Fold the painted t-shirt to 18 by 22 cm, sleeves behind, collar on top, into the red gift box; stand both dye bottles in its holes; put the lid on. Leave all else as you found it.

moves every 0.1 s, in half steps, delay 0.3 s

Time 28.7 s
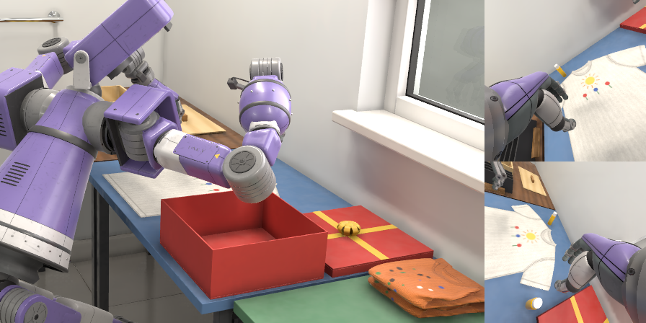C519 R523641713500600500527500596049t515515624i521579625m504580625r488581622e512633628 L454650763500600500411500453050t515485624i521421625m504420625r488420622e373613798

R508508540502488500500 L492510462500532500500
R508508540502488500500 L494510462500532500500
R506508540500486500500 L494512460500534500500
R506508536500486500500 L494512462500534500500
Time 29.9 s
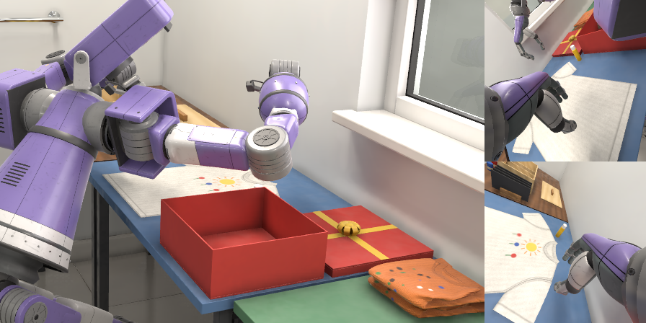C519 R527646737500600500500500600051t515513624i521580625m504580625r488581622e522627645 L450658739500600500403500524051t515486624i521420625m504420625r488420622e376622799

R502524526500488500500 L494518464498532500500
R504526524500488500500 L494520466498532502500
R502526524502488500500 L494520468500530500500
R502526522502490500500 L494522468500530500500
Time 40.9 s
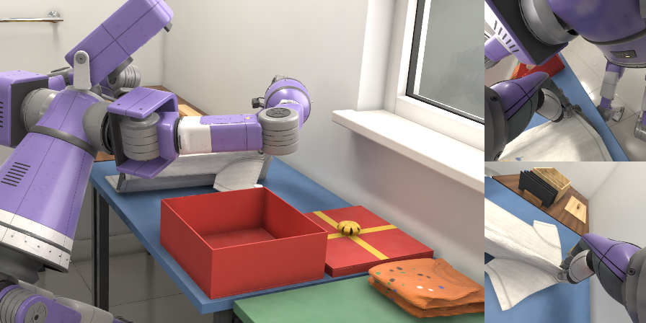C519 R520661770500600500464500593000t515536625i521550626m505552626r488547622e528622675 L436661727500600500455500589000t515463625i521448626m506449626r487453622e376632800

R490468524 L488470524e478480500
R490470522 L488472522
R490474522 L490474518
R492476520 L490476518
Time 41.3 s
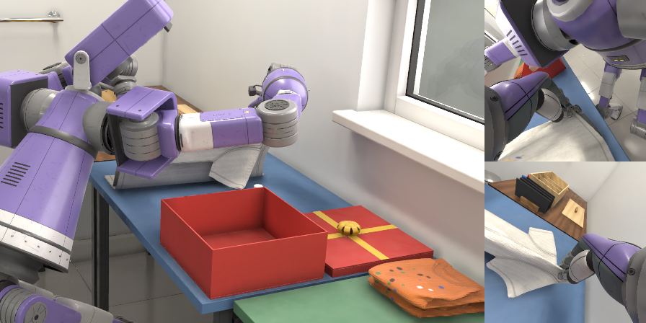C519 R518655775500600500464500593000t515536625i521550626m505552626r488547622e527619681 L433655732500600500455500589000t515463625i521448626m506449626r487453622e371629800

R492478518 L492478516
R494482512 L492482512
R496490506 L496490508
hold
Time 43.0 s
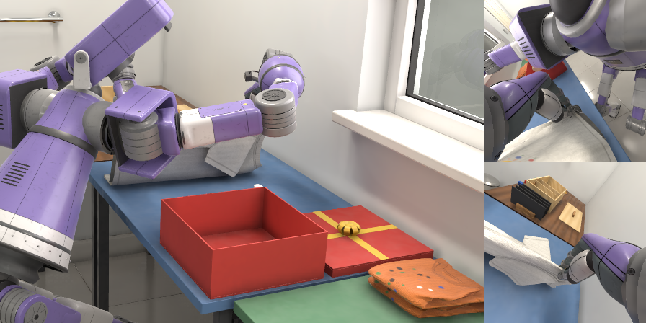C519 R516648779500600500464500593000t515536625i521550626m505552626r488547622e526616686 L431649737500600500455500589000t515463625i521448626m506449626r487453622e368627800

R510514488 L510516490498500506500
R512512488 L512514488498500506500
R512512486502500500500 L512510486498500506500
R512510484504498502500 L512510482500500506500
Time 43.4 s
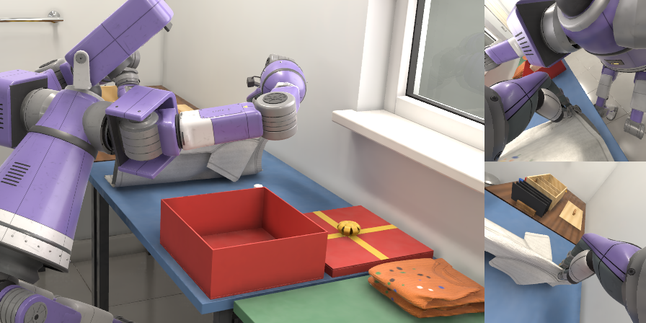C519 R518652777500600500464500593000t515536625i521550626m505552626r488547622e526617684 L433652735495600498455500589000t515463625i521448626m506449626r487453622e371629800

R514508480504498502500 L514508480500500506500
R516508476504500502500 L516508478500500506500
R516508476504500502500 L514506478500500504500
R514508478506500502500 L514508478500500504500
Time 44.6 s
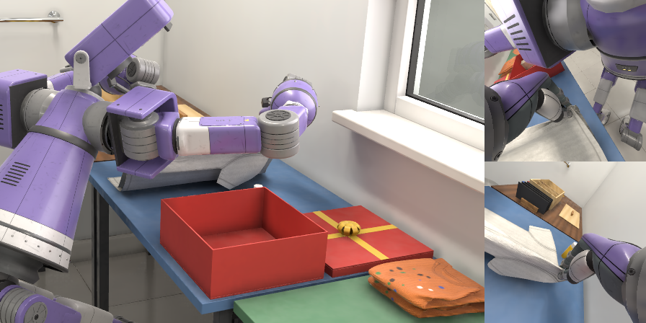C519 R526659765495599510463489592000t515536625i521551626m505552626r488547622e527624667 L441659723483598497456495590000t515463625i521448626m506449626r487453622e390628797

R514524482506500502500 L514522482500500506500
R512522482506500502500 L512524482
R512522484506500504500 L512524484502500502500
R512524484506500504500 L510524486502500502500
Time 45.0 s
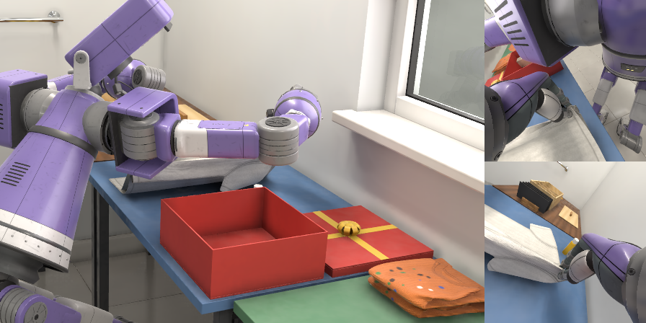C519 R529664761493599514464484592000t515536625i521551626m505552626r488547622e527627662 L444664719479598498457492590000t515463625i521448626m506449626r487453622e396630794

R514526484506500504500 L512524486504500502500
R512524486506500502500 L510526484504502502500
R512524486506500502500 L510524486e518500490
R512522484506500502500 L510522486502500502500
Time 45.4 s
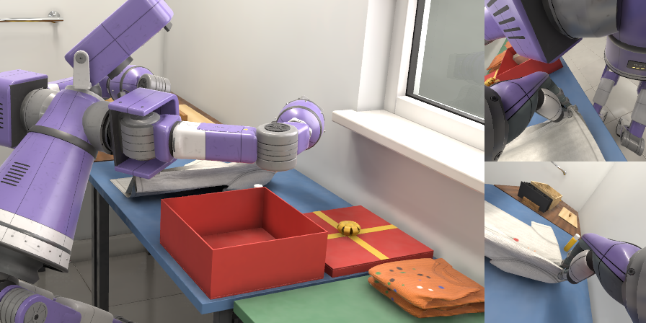C519 R531669758491598519464479591000t515536625i521551626m505552626r488547622e526629658 L446669716477597500457490590000t515463625i521448626m506449626r487453622e400631792

R512520482506500502500 L512518484
R512518482504500502500 L512516480502500502500
R512514480502500502500 L512514478
R512510478502500502500 L512512478502500500500
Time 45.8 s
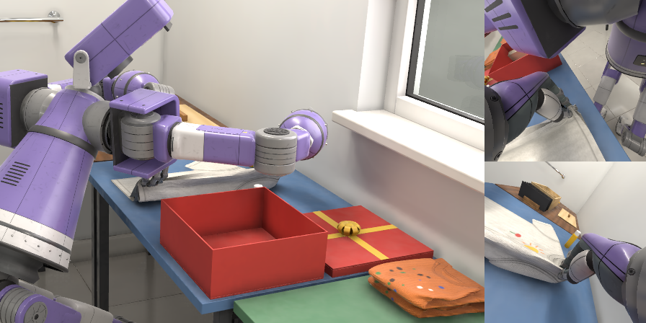C519 R533674755489597523465475590000t515536625i521551626m505552626r488547622e525630654 L448674712476597502458487590000t515463625i521448626m506449626r487453622e404632790

R512510476502500502500 L512510476
R512510476502500502500 L510508476
R512510476 L510510476
R512508478502500500500 L510510478500500500500
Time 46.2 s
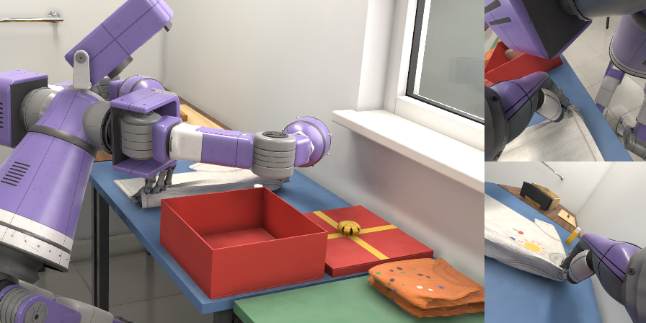C519 R536676750488596525465473590000t515536625i521551626m505552626r488547622e524631651 L451676708475597503458486590000t515463625i521448626m506449626r487453622e409632787

R510510478502500500500 L510512478
R510512480 L508512480
R508514484 L508512482
R508514484 L508514484
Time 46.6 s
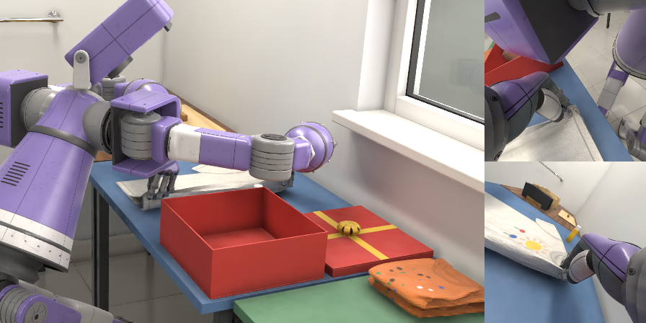C519 R538678745487596526465471589000t515536625i521551626m505552626r488547622e523631648 L453678703475597504458486590000t515463625i521448626m506449626r487453622e414633784

R508514484 L508514486
R508514486 L506514486
R508514488 L506514486
R506514488 L506514488
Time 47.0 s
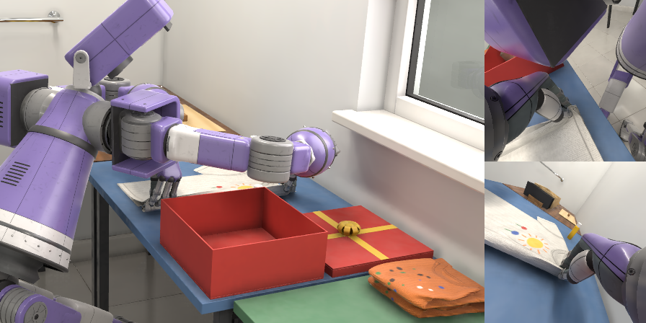C519 R540681742487596526465471589000t515536625i521551626m505552626r488547622e522632646 L455681699475597503458486590000t515463625i521448626m506449626r487453622e417635781

R504510492 L504508494
R502504498
hold
hold
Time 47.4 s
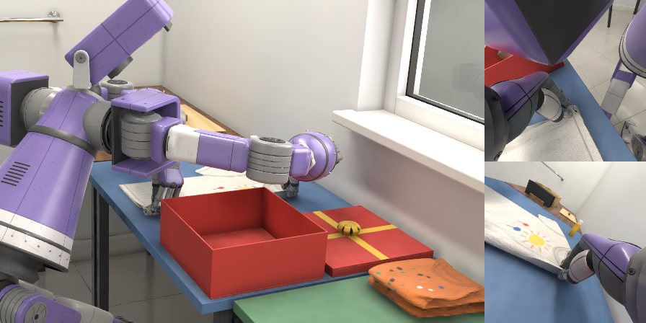C519 R541684740487596526465471589000t515536625i521551626m505552626r488547622e522632645 L456684697475597503458486590000t515463625i521448626m506449626r487453622e418636779

hold
Rt506545474i497474486m500486492r500501500 Lt506457475i497525486m499513492r500499500
R500498500t503528487i499490495m500497496r499510501 L500500500498500500500t503474488i499511494m499501497r499490501
Rt500498498i500512500m498514499r499523501 L500500500496500498500t500503498i500485501m499483500r498477501
Rt499480500i500525500m498520500r499526500 L500498500496500498500t499521500i499478500m498479500r499473501
R500498498t499475500i499525499m498517499r501517499 L500498500496498498500t500526501i498478499m498482500r501483499
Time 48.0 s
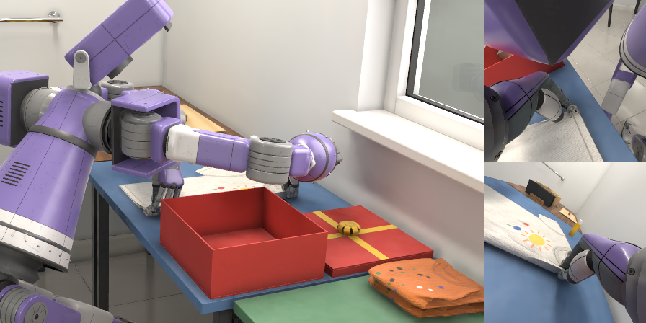C519 R541684740487596526465471589001t516537625i521552626m508553626r487550622e522632645 L456684697475597503458487590000t516463625i522448626m508448625r487450622e418636780

Rt499480501m499514500r501510499 L500498500496498498500t500520501i499484499m498486500r502490499
R500498500t500493500i500506499m499507500r501505499 L500500500496500498500t500507500i500493500m499493500
R500498500i500501500 L500500498496500498500i500498500m500497500
Rt500501500i500499500 L500498498496498498500t500499500e496498504
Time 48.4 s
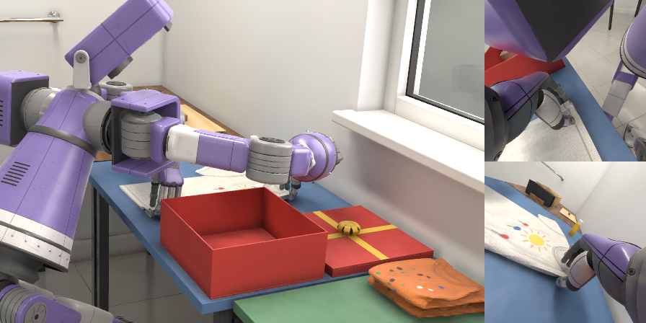C519 R541683739487596526465471589044t515517624i521577625m504574625r487575622e522632645 L456683697477597500457490590044t515483625i520424625m504425625r487425622e417637781

R502498498 L500498500496498498500i500501500r500499500
hold
R500498500 L500498502496500498500
R500492500498500500500 L500492502494498496500
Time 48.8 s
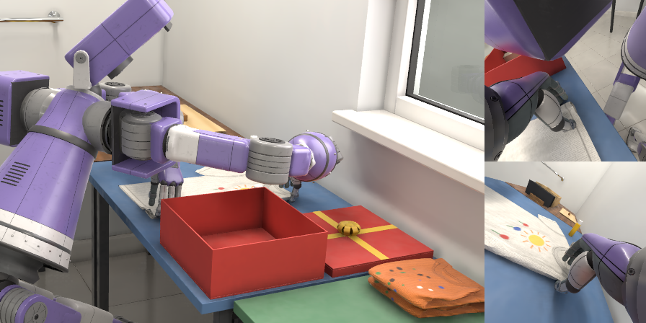C519 R541683739487596526465471589046t515516624i521578625m504577625r488578621e522632645 L456683697478598497456493590047t515484624i521422625m504422625r488423622e416638782

R500486500494500498500 L500488504492498496500
R500480502492500496500 L500484504490498496500
R498478502490500494500 L500482506488498494500
R498474504488500494500 L498482510486496492500
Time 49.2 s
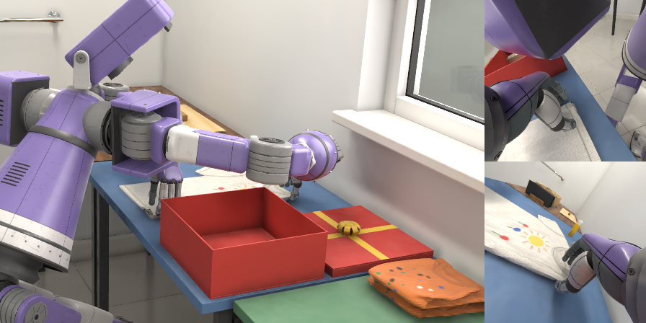C519 R541681739488596524465473590046t515516624i521578625m504577625r488578621e522632645 L456682697481598493455498590046t515484624i521423625m504422625r488422622e414639783

R498472504488500494500 L498480512486496492500
R498470506490500496500 L498480512
R496470508492500496500 L498480512498500498500
R492470514492500496500 L494480518502500498500
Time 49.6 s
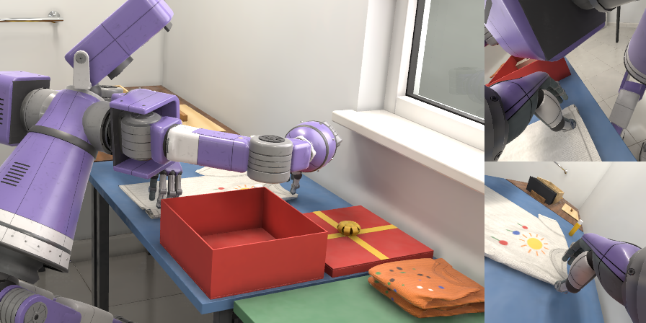C519 R541676739492598517464482592046t515516624i521577625m504577625r488578621e522631646 L456678699486598483453509588046t515484624i521423625m504422625r488422622e408642787

R488470520492500496500 L492482522504500498500
R484468528492500496500 L488482526504500498500
R484472532492500496500 L486482530504500498500
R480472538492498496500 L484484532
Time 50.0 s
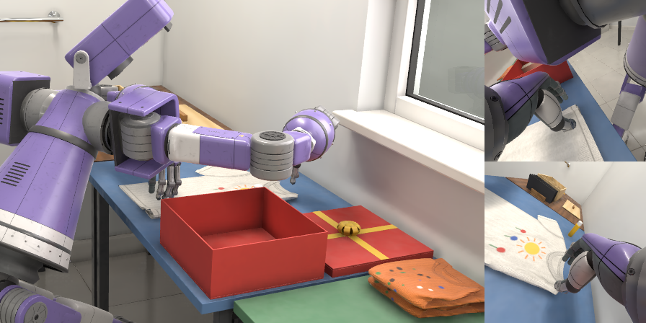C519 R540670742495599511464488592046t515516624i521577625m504577625r488578621e523629649 L455674702488598483454509588046t515484624i521423625m504422625r488422622e405640789

R478472540492500496500 L484486534504502498500e470486518
R478474538492500496500 L484488532504502498500e472486516
R480478536494500496500 L486488532e472490514
R482482534496500498500 L486490528502500498500
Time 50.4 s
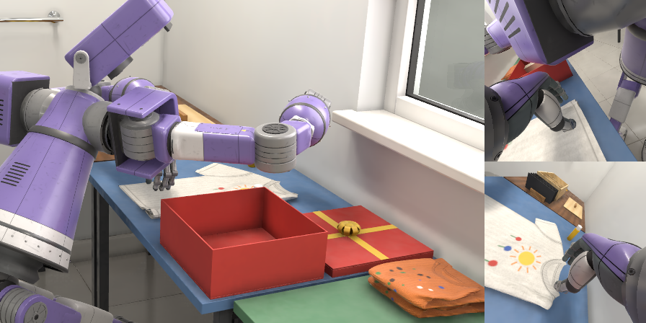C519 R536664749498600505463495593046t515516624i521577625m504577625r488578621e526627657 L452670709489598486454508588046t515484624i521423625m504422625r488422622e400638792

R484484530496500498500 L486492524
R490492518 L492496514
hold
hold
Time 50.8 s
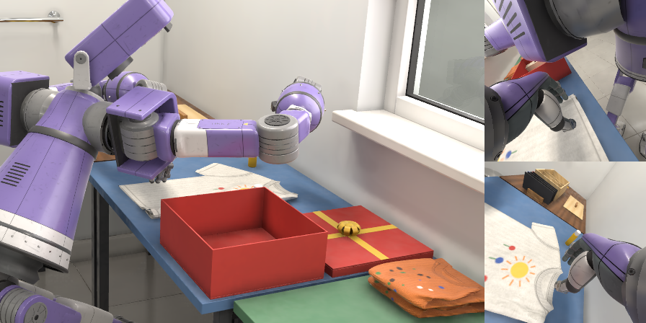C519 R532660756500600501463499593046t515516624i521577625m504577625r488578621e527624664 L449668715491599488454507589046t515484624i521423625m504422625r488422622e394637795

hold
L500502500
Re498492498
R500502500
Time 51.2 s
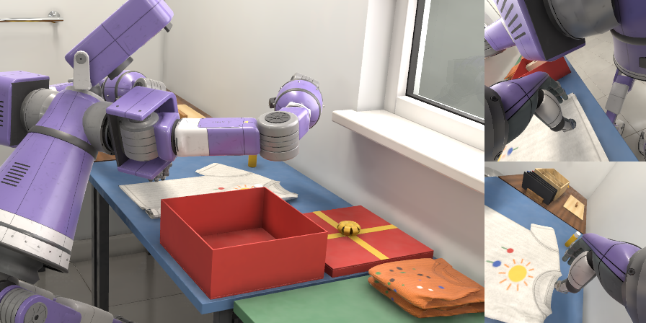C519 R532659757500600500463500593046t515516624i521577625m504577625r488578621e527624665 L449668716491599487454507589046t515484624i521423625m504422625r488422622e393637795

Re498484498 Le494492498
Re498478498 L500502500e492488496
R500500500e498474498 Le490486494
Re498474498 Le490486494
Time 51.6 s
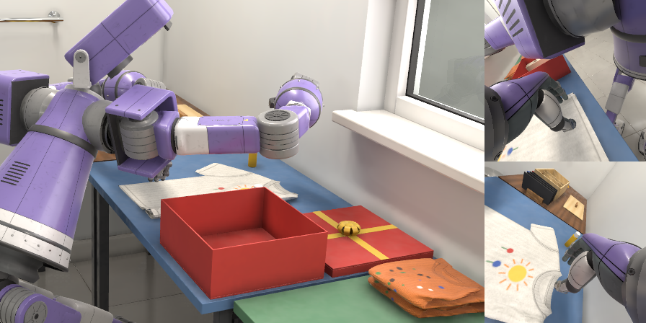C519 R532660757500600500463500593046t515516624i521577625m504577625r488578621e527622665 L449668716491599488454507589046t515484624i521423625m504422625r488422622e393636795

Re498470498 Le490482494
Re498470500 Le490482494
Re498470500 Le490484494
Re498470500 Le490482492
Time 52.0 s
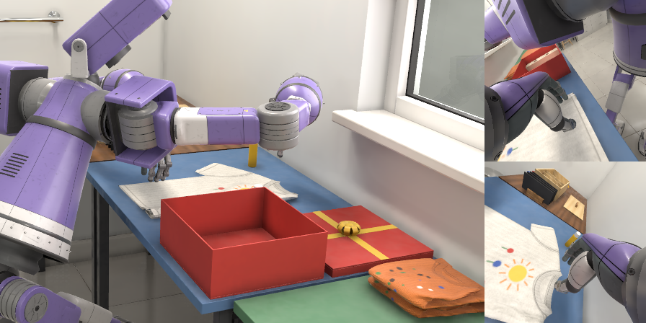C519 R532659757500600500463500593046t515516624i521577625m504577625r488578621e526616664 L449668716491599488454507589046t515484624i521423625m504422625r488422622e391632794

Re498470502 Le490480492
R500500500e498470502 Le492478492
Re498472502 L500500500e492482494
R500500498e498478502 Le494486496
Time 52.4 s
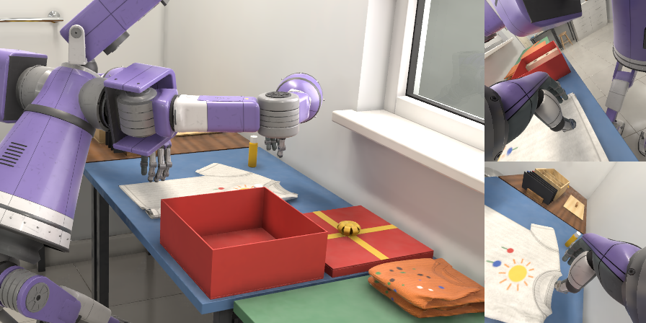C519 R532659757500600500463500593046t515516624i521577625m504577625r488578621e526609664 L449668715491599488454507589046t515484624i521423625m504422625r488422622e389628792

Re500484500 L500498500e496488496
R500498500 Le496492498
hold
hold
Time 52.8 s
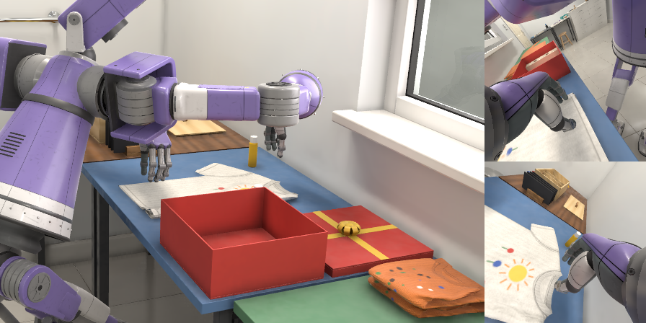C519 R532659757500600500463500593046t515516624i521577625m504577625r488578621e525605664 L449668715491599487454507589046t515484624i521423625m504422625r488422622e388625791

R496504508t500499500i500501500m500501500r500501500 L494502508502500498500t500501500i500499500m500499500r500499500
R490508518t500497500i500503500m500503500r500503500 L488504518504500498500t500503500i500497500m500498500r500497500
R486516526 L484506524504500496500
R484520528e502492528 L482508526506500496500
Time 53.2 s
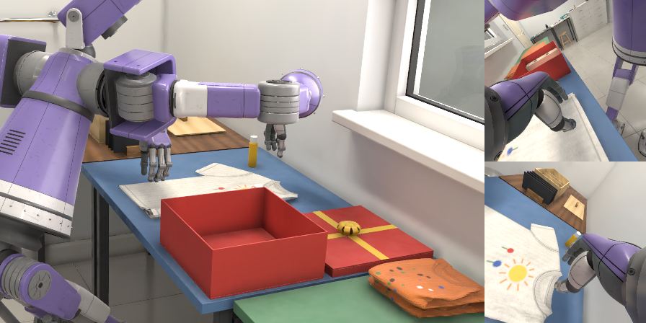C519 R531660758500600500463500593046t515516624i521578625m504578625r488578621e526604665 L449668716491599488454507589047t515484624i521423625m504422625r488422622e387625791

R484524528 L480512526506500496500m500499500
R484524528500500498500 L480514528506500496500
R482530528 L480518526508500494500
R484532528 L482520526508502494500
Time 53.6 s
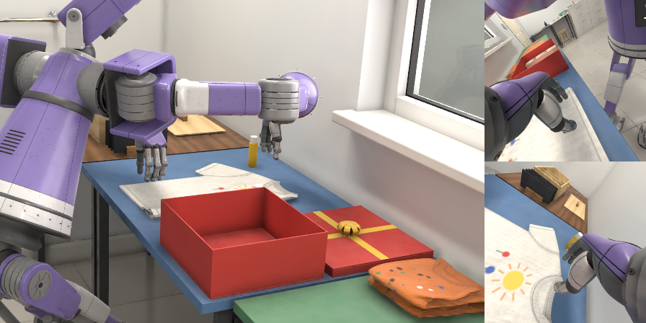C519 R528664763500600500463500593052t515513624i521580625m504580625r488581621e526603671 L445670722494599492454505589051t515486624i521420625m504420625r488419622e381625793

R486534524 L484520522508502494500
R488536522e498498530 L486522520508500496500
R490534518 L488522518506500496500
R492534516 L488524516
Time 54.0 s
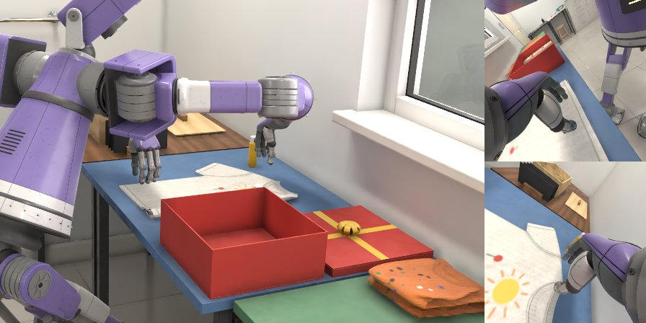C519 R525671769500600500463500593052t515513624i521580625m504580625r488581621e526605677 L441674727498600497455502589052t515487624i521420625m504420625r488419622e374625794

R492536512 L490524512
R494534510e498504524 L492526508
R496530508e498500518 L496522506e494504500
R498524504 L498518506
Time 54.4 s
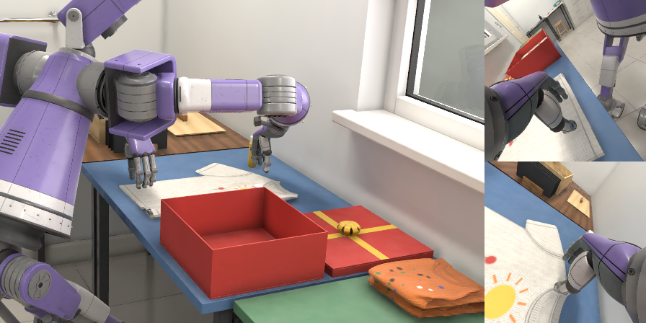C519 R523678772500600500463500593052t515513624i521580625m504580625r488581621e525606682 L439680731500600500455500589052t515487624i521420625m504420625r488419622e369627794

R498518502 L500514504
R500512500 L498512500
R500508500 L500510500
R500508500 L500510500
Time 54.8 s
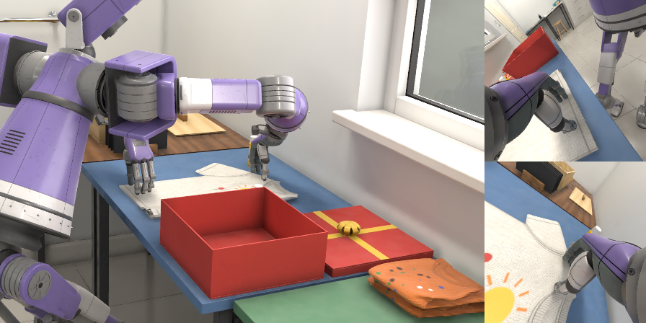C519 R522684773500600500463500593052t515513624i521580625m504580625r488581621e525606685 L438684732500600500455500589052t515487624i521420625m504420625r488419622e368629794

R500510500 L500510500
R500508500 L500508500
hold
L500504500
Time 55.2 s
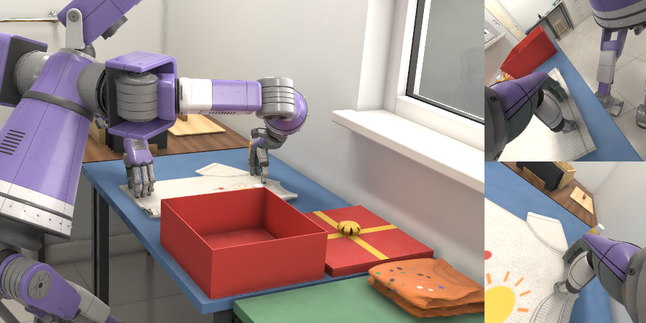C519 R522686774500600500463500593052t515513624i521580625m504580625r488581621e525607686 L438686732500600500455500589052t515487624i521420625m504420625r488419622e368630793

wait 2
R502504496t500502500i500499501m500499500r500499500 L502504498t500498500i500501500m500501500r500501500
R504504494t500506500i500495500m500495500r500495500 L502504496t500495500i500505500m500505500r500505500
R504504492 L504504494
R504506492t500505500i500495500m500495500r500495500 L504504492t500495500i500505500m500504500r500505500
R504504492t500504500i500495500m500495500r500495500 L504504492t500495500i500505500m500504500r500505500
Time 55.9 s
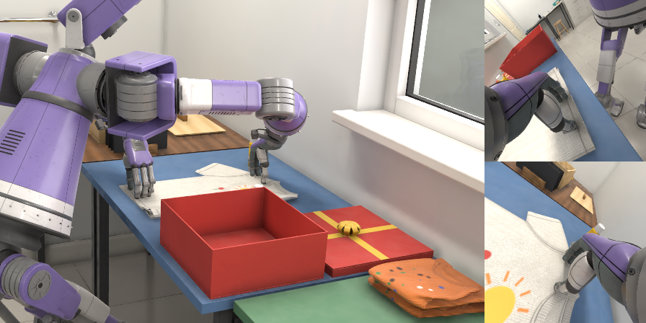C519 R522686773500600500463500593051t515514624i521580626m504580625r488580621e525608685 L438686731500600500455500589051t515487624i521421625m504421625r488420622e368630793

R504504492t500504500i500495500m500495500r500495500 L504504492i500505500m500504500r500505500
R504506492t500504500i500495500m500495500r500495500 L504504494t500496500i500505500m500504500r500505500
R504506492t500504500i500495500m500495500r500495500 L504504494t501495500i500504500m500504501r500505500
R504504490t500504500i500495500m500495500r500495500 L504504492i500504500m500504501r500505500
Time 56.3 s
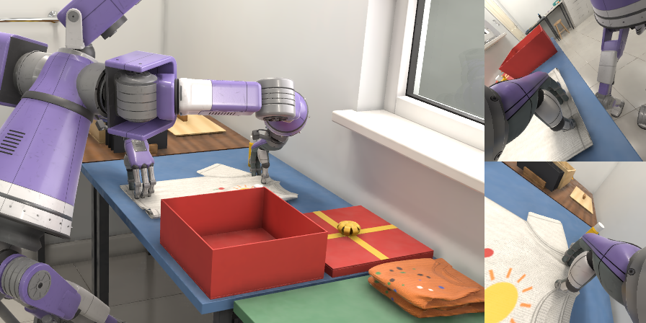C519 R523686772500600500463500593039t515520624i521574625m504573625r488573621e525608684 L439686730500600500455500589040t515482624i521428625m504427625r488427622e370631793

R504506490t499504500i500495500m500495500r500495500 L504504492t500495500i500504500m500504500r500505500
R504506492t500504500i500495500m500495500r500495500 L504504492t500495500i500504500m500505500r500506500
R504504492t499504500i500495500m500495500r500495500 L504504492t500494500i500504500m500505500r500506500
R504506492t499504500i500495500m500495500r500495500 L504504492t501494500i500503501r500506500
